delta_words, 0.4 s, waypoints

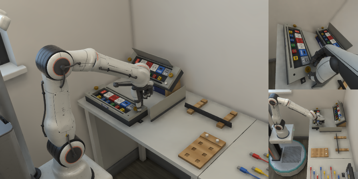R -41 854 1249, -1 100 1, 2 -1 100, 30, tips 19 40 177, 33 92 178, 9 90 177, -14 57 93, -30 55 85. Base. Camera 929, -4 52 85, 100 8 0

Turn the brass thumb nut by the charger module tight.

R left 28 up 1 near 34 tipaway 0 close 2t505504500i500500500m500502500r500500499l501500499 B500500500
